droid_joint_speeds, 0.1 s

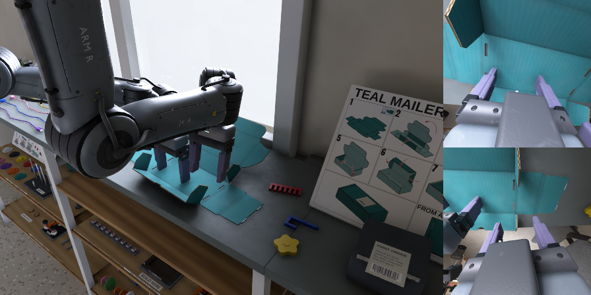R joints -2 -9 0 88 -46 -101 38, 350 -133 88, -20 1 -98, 15 -99 -4, 65. L joints 2 -6 -33 71 16 -75 16, 371 14 15, 0 0 -100, -4 -100 0, 83. Torso joints 708. Base. Camera -153 -593 565, 66 54 -52, 63 -78 -2

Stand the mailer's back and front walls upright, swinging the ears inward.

[-0.05, 0.03, 0.02, 0.12, -0.29, 0.09, -0.41, 0.21, 0.00, 0.00, 0.00, 0.00, 0.00, 0.00, 0.00, 0.11, 0.000, 0.000, 0.000, 0.00]
